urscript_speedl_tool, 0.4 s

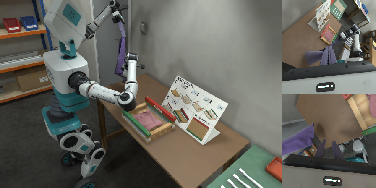R -88 695 1220, -22 84 49, -18 46 -87, 30. L -106 454 1436, 32 71 -63, -24 -59 -77, 2. Base. Camera 941, 2 56 83, 100 -4 0

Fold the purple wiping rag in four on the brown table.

speedl(in_tool([0.000, 0.000, 0.000, 0.00, 0.00, 0.00]), a=5) # right
rq_move(196) # right
speedl(in_tool([0.000, 0.000, 0.000, 0.00, 0.00, 0.00]), a=5) # left
rq_move(248) # left
set_base([0.000, 0.000, 0.000])
